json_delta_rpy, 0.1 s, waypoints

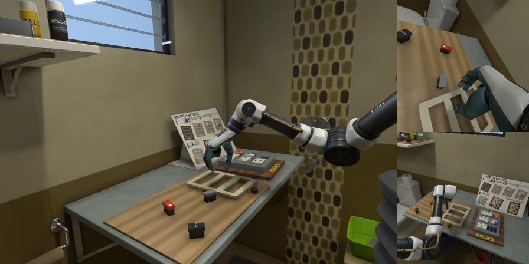R 526 -393 114, 0 0 -100, 93 37 0, 35, tips 15 22 124, 24 72 125, 6 72 125, -10 41 66, -22 39 59. Base. Camera 367 400 393, 28 -94 -18, -96 -28 -4

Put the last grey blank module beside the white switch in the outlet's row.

{"arm": {"position": {"x": 17.9, "y": 38.0, "z": -0.1}, "rotation": {"roll": 0.0, "pitch": 0.1, "yaw": 15.1}, "grip": 0.36, "thumb": {"thumb_x": -0.2, "thumb_y": 0.8, "thumb_z": 0.1}, "index": {"index_x": 0.0, "index_y": 0.0, "index_z": -0.6}, "ring": {"ring_x": 0.0, "ring_y": 0.0, "ring_z": -0.4}, "little": {"little_x": 0.8, "little_y": -0.5, "little_z": 0.2}}}
